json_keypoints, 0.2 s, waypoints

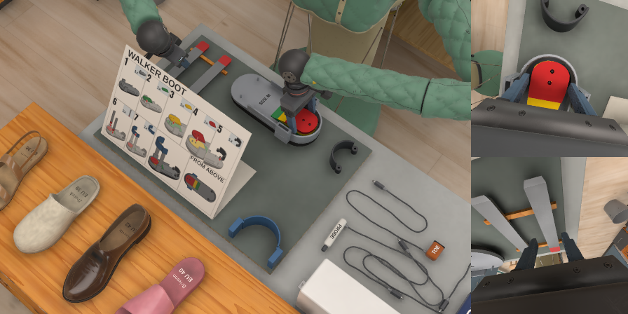R 604 -279 72, -42 7 -91, -15 -99 0, 48. L 598 135 80, 4 25 -97, 99 -15 0, 78. Camera 1565 444 1673, -42 -22 -88, -51 86 2
{"right": {"points": [653.9, -286.5, 180.8, 609.1, -245.3, 72.0, 598.9, -312.0, 71.9]}, "left": {"points": [593.3, 104.8, 195.6, 646.2, 127.3, 79.5, 549.6, 142.3, 79.6]}}

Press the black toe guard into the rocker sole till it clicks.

{"right": {"points": [652.9, -287.0, 181.4, 608.5, -245.7, 72.5, 598.1, -312.4, 72.4]}, "left": {"points": [593.8, 110.1, 208.2, 647.0, 133.0, 92.4, 550.4, 147.5, 92.1]}}
